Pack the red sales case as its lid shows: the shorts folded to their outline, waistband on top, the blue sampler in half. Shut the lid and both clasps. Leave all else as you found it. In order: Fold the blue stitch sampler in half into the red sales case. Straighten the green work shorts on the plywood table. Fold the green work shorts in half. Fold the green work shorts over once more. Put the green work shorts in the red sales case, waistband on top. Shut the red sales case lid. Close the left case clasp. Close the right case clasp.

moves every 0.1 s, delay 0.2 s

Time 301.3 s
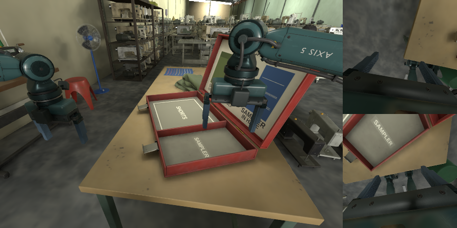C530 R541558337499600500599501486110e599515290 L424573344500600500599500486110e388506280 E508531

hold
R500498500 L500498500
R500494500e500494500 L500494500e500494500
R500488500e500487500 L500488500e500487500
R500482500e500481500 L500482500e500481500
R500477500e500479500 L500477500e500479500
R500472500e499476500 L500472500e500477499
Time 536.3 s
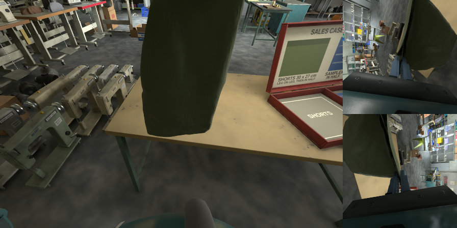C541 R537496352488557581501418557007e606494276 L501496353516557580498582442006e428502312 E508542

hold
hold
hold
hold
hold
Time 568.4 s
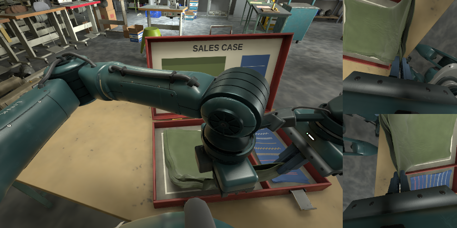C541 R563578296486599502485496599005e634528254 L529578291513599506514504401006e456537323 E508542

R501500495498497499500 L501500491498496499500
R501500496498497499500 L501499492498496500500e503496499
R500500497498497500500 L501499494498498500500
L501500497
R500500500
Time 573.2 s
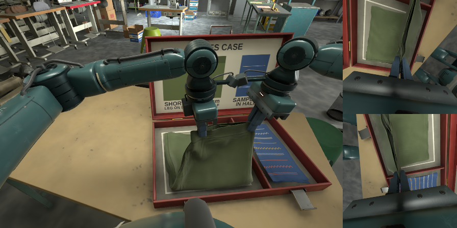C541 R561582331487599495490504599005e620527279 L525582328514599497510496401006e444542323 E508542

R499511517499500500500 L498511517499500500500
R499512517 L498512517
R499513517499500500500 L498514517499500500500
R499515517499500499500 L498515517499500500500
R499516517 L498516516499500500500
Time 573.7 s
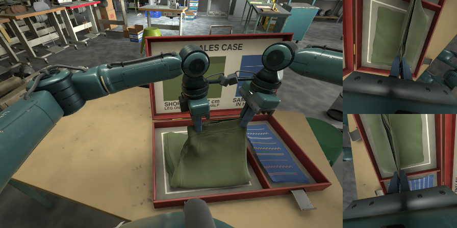C541 R560588341487599493491506599005e615530285 L524588338515599495509494401006e444544323 E508542

R499516516499500500500 L498516516
R499516515 L498516515499500500500
R499517515 L498517514
R500517514500500499500 L498517514
R500517513499500499500 L498517514499500501500
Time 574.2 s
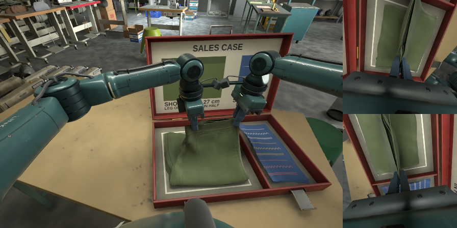C541 R559596349487599491491508599005e608534291 L524597346515599493509492401006e445548323 E508542

R499517513e486506509 L498518513
R500517512 L498518512
R500517512 L498518511
R500518511 L498518510499500500500
R500518511499501500500 L498518510
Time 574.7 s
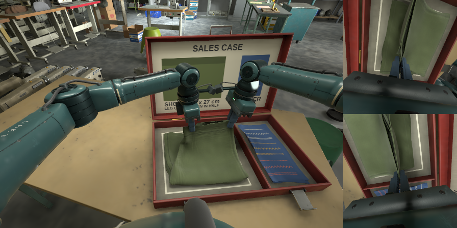C541 R558606356487599490491509599005e601539296 L523606353515599492509491401006e448552322 E508542

R500517510 L498518510
R500516508 L498517509
R501514507500500499500 L499514507
R501513506 L499512505
R501511505 L498511504
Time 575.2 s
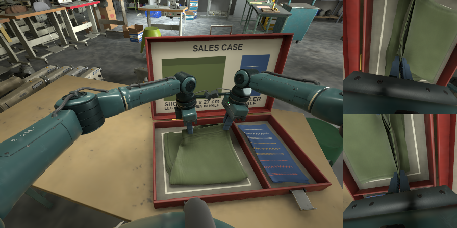C541 R558615362487598489491510599005e594545299 L523616358515598491509490401006e452557321 E508542

R501508504 L498509504
R501506503 L499507503
R501504502 L499505502
R501502501
hold
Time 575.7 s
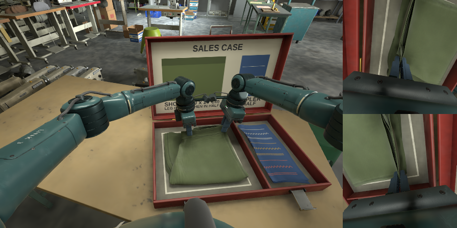C541 R558620364487599489491510599005e590549301 L523621360515598491509490401006e454559320 E508542

hold
R501503499499500500525 L498503500499500501524
R500506499 L498505500e502498501
L499504500
R499501500 L500500500
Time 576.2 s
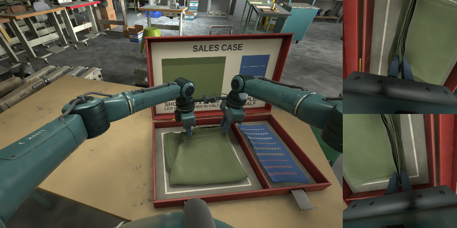C541 R558622364487599489491510599016e589549301 L522622361515598491509489401014e455559320 E508542

hold
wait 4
L500500501
R500500502 L500500502
R499500504500500500503 L500499504501500500503
R499499505501500500500 L500499505
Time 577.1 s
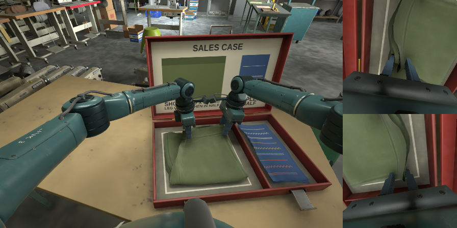C541 R558622364487598488491511599030e588550301 L522622361514598490509489401030e455558320 E508542

R499499506 L500499506501501500500
R500498506501500500500 L500499506502501500500
R499499506501500500500 L500498506
R499498506502500500500 L500498506501500500500
R499498506 L500498506501500500500
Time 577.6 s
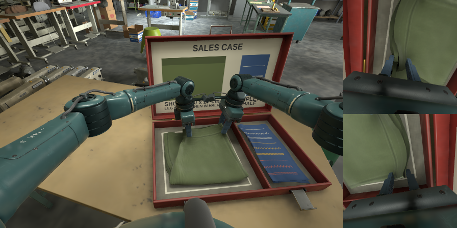C541 R557622366487599489491510599033e585550302 L522622363514599492508491401033e457558320 E508542

R500497505501500500503 L500498506502500500503
R499497505501500500500 L500497505
R499497505502500500500 L499496504501500500500
R500496505 L499496504501500500500
R501496504501500500500 L500496505
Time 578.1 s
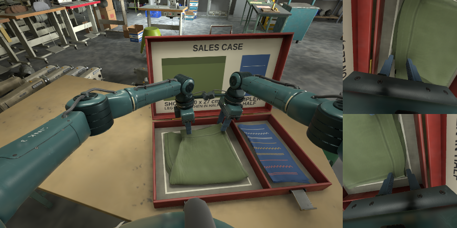C541 R557620369487599492491507599036e583550303 L522620367515599495508493401036e458557320 E508542

R500496504 L500496504501500500500
R499495503501500500500 L500495503
R499494502 L500495502502500501500
R500495502501500500500 L500494502
R500495502 L500495501501500500500
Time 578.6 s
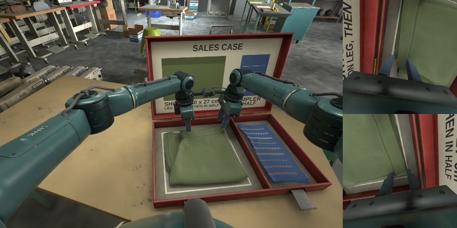C541 R557618372487599494491505599036e582549303 L522618369514599496508495400036e458556321 E508542

R500494501501500500500e504493499 L499495501
R500494501501500500500 L500494501501500500500
R500494500501500500500 L500493501
R500495500 L500494500
R500494500501500500500 L500494500
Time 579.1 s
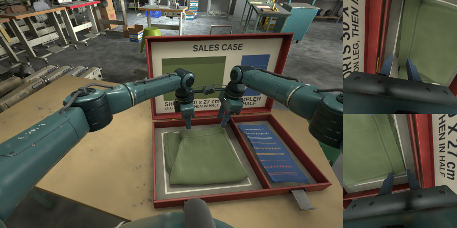C541 R557615372487599496491503600036e583547303 L522615369514599498508497400036e458554321 E508542

R500494500 L500494500501500500500
R500494500 L500495500
R500494500 L500495500
R500494500501500500500 L500494500
R500494500 L500494500501500500500
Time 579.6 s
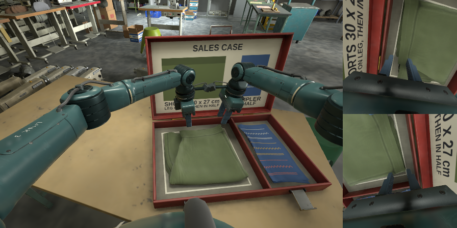C541 R557612372487599497491502600036e585545303 L522612369514599500508499400036e456553322 E508542

R500494500 L500494500
R500494501 L500494501
R500494501 L500494501
R499494500 L500494500
R499495500501500501500 L500495499
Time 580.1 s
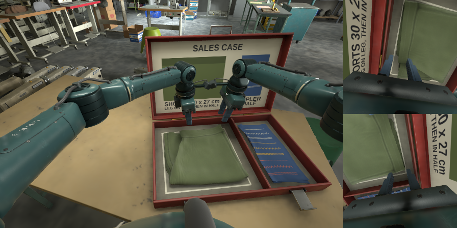C541 R557609373487599498491501600036e586543303 L522609369514599501508500400036e456551322 E508542

R500496500 L500496500
R501496500 L500496500
hold
hold
hold
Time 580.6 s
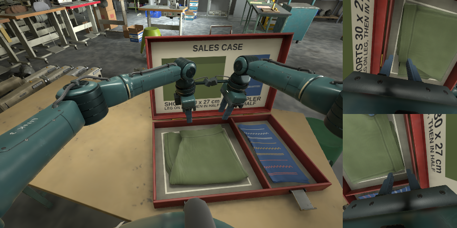C541 R557606373486599498491500600036e587542302 L522606369514599501508500400036e455550322 E508542

hold
hold
R500501500 L500501501
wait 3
L500500499
R499498499 L500499498500499500500
R499496498501500499500 L499498496
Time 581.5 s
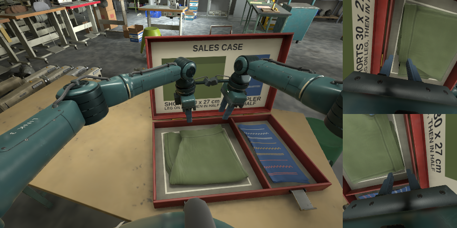C541 R557606373486599498491500600036e587542302 L522606370514599501508500400036e456550322 E508542

R500493498502500499500 L498496495500498500497
R499491498503500499500 L498495493500498500497
R499488498504500500497 L498494491500497501500
R499486496504500500500e514488495 L497493489500496501500
R499484496505500499500 L496492488500496500500
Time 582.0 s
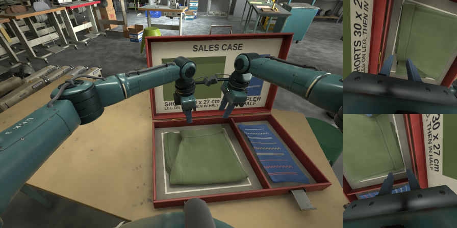C541 R556603372487599502491497600036e590540301 L521605367513599501511500401036e453550322 E508542

R498482496506501499500 L495490486500496500497e487493502
R499481497506501499500 L494489485499495501494
R499479497506500499500 L494489484499495501500
R499478498507500498497 L493490484499494500500
R499478498507500498500 L492489484500494500500
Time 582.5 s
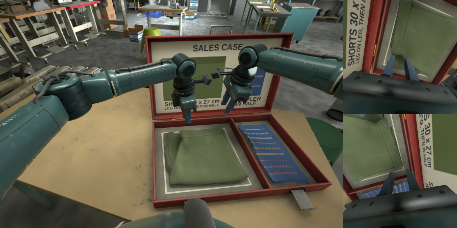C541 R556594370489599512492487599033e598534298 L518600360512599502520500402027e446547323 E508542

R499478499507500499500 L493489484500495501496
R499479500507501499500 L493490484499495501500
R499479501507501499497e506486494 L492490484499494501497
R499479501506500498500 L491491484499494501500
R499478500506500498500 L491491484500495501500
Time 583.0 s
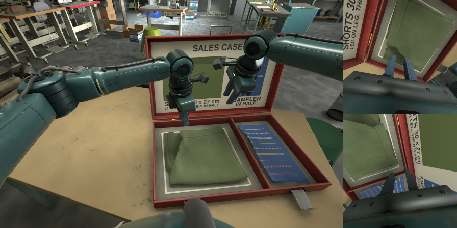C541 R555582369492596525492474596027e603528294 L514594351510599503530500405020e439546323 E508542

R500479501507501499500 L491491485500495501500
R500480502507501499497 L491491485499494501495
R500480502507500499500 L491492485499494500500
R499480502507500499500 L490493486500494500500
R499479502507500499500 L490493486500494500500
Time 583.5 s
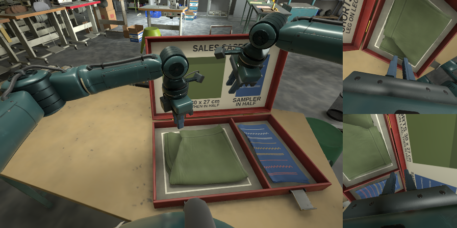C541 R555571370495593537492463592024e605522291 L509589343509600504540500408015e433544322 E508542

R499480503506500500500 L489492486500493500497
R499480504506500500500e501490496 L486492487500492500500e484494496
R499480506506500500500 L483493488500492499500
R499481507506500501500 L481494489500492499500
R498481509506500501500 L479494489500492499500
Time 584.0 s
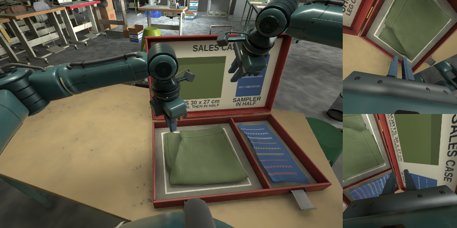C541 R555560371496587548492452587024e607518289 L503585336508599506552501414012e426542320 E508542

R499481510506500500500 L476493490501493500500
R498480511506500500500 L474493491501493500497
R498480513506500501500 L472493492500492499500
R498481514506500501500 L470494492500492499500
R498482515506500500500 L468495492500492499500
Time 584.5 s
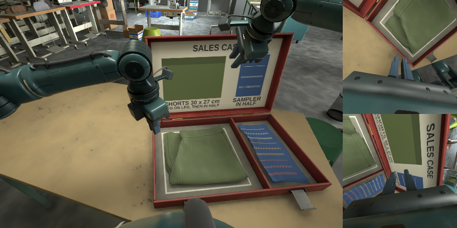C541 R554550377495582558492442581024e606515289 L490581330509599509563501423008e414541316 E508542

R498481516506500500500 L467494492501492500500
R498481517506500501500e491493504 L465494493501492500500
R498481518506500501500 L463495494500492499503
R498482519506500500500 L462495495500492499503
R498482520506500500500 L461495495501493500503
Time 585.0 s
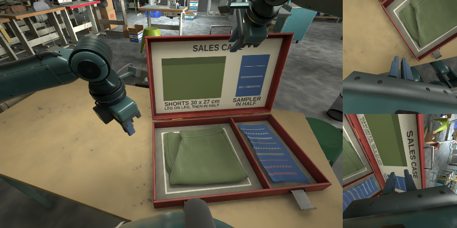C541 R553541384494576565493434575024e602512290 L474579327509599512573501432008e398540305 E508542

R498482520506500501500 L461496495501493500496
R498483519506500501500 L462496496500493499489
R498485518505500500500 L465496497500493499500
R498487517505500500500 L468497497500494500500
R499489515504500500500 L472498498501495500500
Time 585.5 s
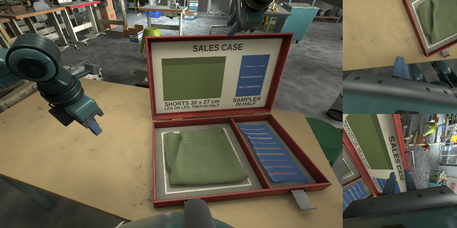C541 R552530396493568573494426567024e596511294 L452576324509599514583500444000e382539287 E508542

R500491512504500500500 L476498498501496500500
R499492510 L481498498500496500500
R499494508502500501500 L485499499
R500496505 L490500500500498500500
R500498503501501500500 L494500500
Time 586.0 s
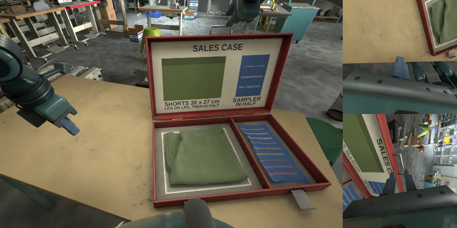C541 R551525403493563577494422562024e590511296 L439575323509598515587500451000e375537272 E508542

hold
hold
hold
R500504507
R500510514
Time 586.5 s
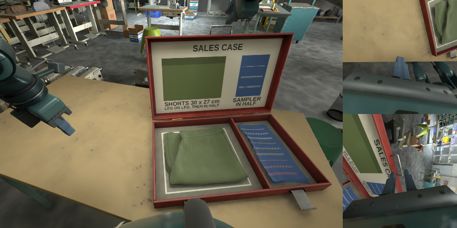C541 R551524404493562578494421562024e589511297 L437575323508598516588500452000e374537269 E508542

R499515519
R499516521
R498514519
R499512516501500500500
R500507509
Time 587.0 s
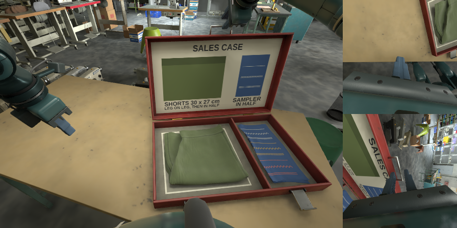C541 R551530412493562578494422562024e582515301 L437575323508598516588500452000e374537270 E508542

hold
hold
hold
hold
hold
R500499501
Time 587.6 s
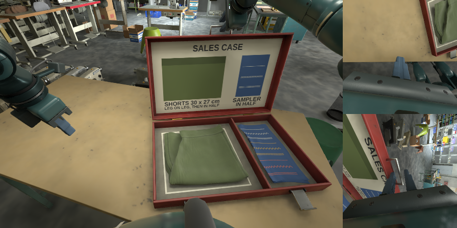C541 R550533416493561579494421561024e577517303 L437575323508598516588500452000e374537270 E508542

hold
hold
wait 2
R500502501
R500504503
R500505504500500500497
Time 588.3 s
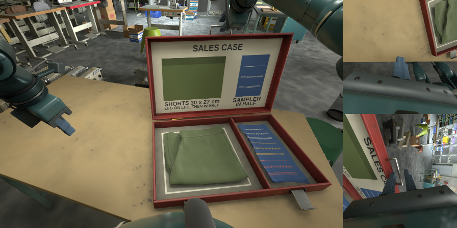C541 R550533416493561579494421561024e576517303 L437575323508598516588500452000e374537270 E508542

R499504504
R500504504
R499504504
R499504503
hold
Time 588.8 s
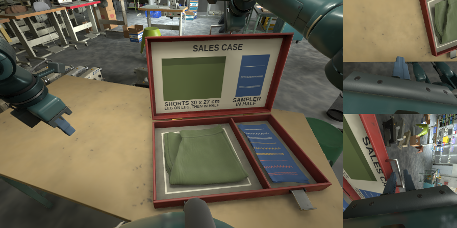C541 R550535418493561579495421561021e574518304 L437575323508598516588500452000e374537270 E508542

R501500501499500500500
R501500500
hold
R500500500
R500500500500500500497
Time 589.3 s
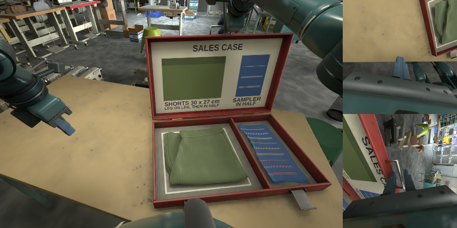C541 R550536418493562578494422562021e571519304 L437575323508598516588500452000e374537269 E508542

hold
R500500500500500500497
hold
R500500500500500500497
hold
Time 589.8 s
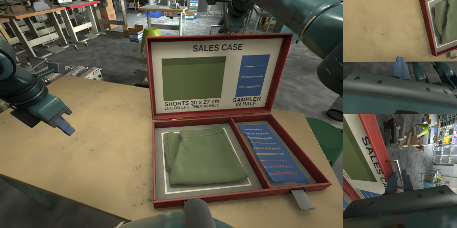C541 R550536418493562578494422562015e571519304 L437575323508598516588500452000e374537270 E508542

R500500500500500500497
hold
R500502500500500500497
hold
hold
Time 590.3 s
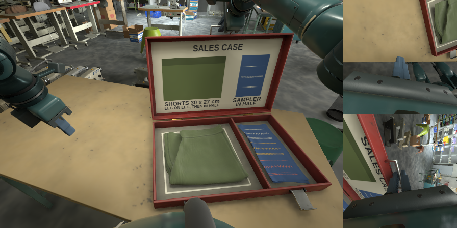C541 R550535419493562578495421561009e571519304 L437575323508598516588500452000e374537270 E508542

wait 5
R500501498
R500500497499500500500
R500498494498500500500
R500497490
R501496486498499500500e520492494
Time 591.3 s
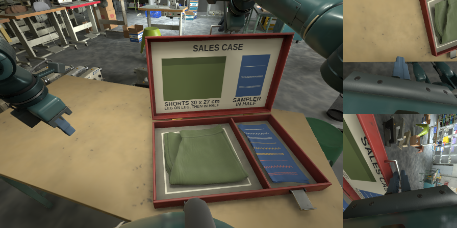C541 R550535418493562578495421562008e572519304 L437575323508598516588500452000e374537269 E508542

R501496482497499500500e521490493
R501496480496500500500
R501497479496500500500
R501497479496500500500
R501498478496500500500
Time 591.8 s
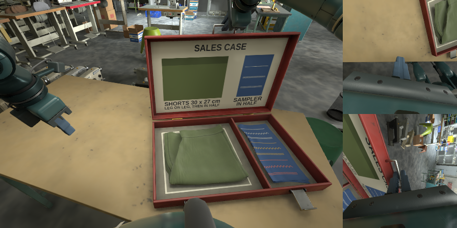C541 R551533409493566575494425565008e582515301 L437575323508598516588500452000e373537270 E508542

R501498478496500500500
R501499478496500500500
R501500479496500500500
R501500479495500500500
R501501478495499500500e512493492
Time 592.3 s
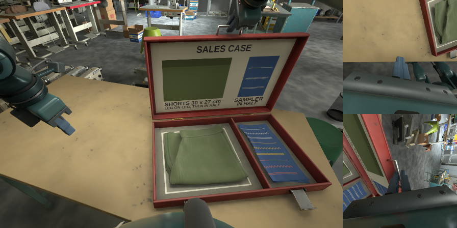C541 R552531398494570571494429570008e592512296 L437575323508598516588500452000e373537270 E508542

R500502478496499500500
R500502478496500500500
R500503479496500500500
R500503481496500500500
R500503482496500500500
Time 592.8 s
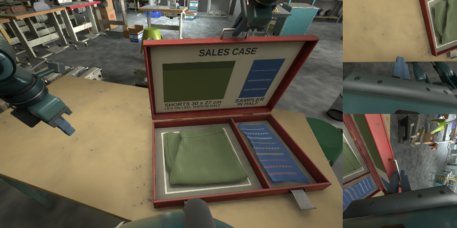C541 R553531386494575566493434575008e599509291 L437575323508598516588500452000e373537270 E508542

R499503486497500500500
R499503489497500500500
R499502493
R498502496
hold
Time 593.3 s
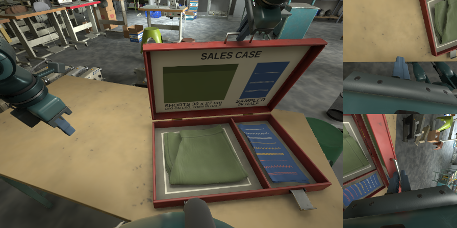C541 R554532378495578562493438578008e603508288 L437575323508598516588500452000e373537270 E508542

hold
L499500500
hold
R498501501
R499501500
R500501498
R501501494
R501502490
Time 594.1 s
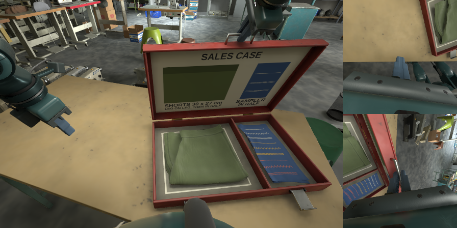C541 R555532376495579562493438578008e604508287 L436575323508598516588500452000e373537269 E508542

R502503486
R502504483e511498490
R502504481
R502505479
R503506478
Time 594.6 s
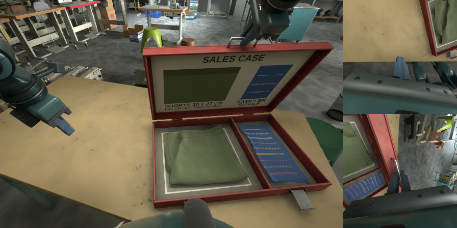C541 R555534370495578562493438578008e609508283 L436575323508598516588500452000e374537269 E508542

R503507478
R503507479
R503508479
R503508479
R503509479499500501500
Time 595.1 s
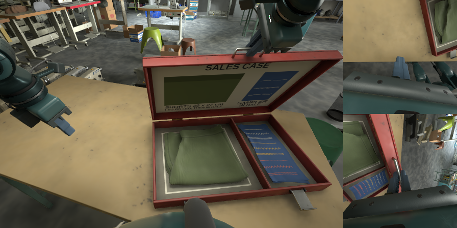C541 R556537359495578562493438578008e616510277 L436575323508598516588500452000e374537269 E508542

R503509480e510502487
R503510479e510502487
R503511480e510503488
R503511480
R503511482
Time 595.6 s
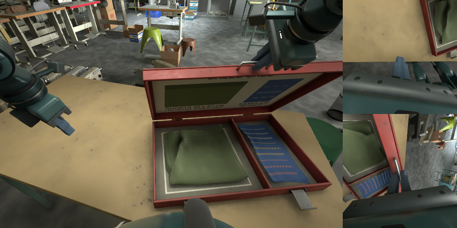C541 R558542347494579561493438578008e622512270 L436575322508598516588500452000e374537269 E508542

R503510484
R502509487
R502507490
R502505493
R502503496
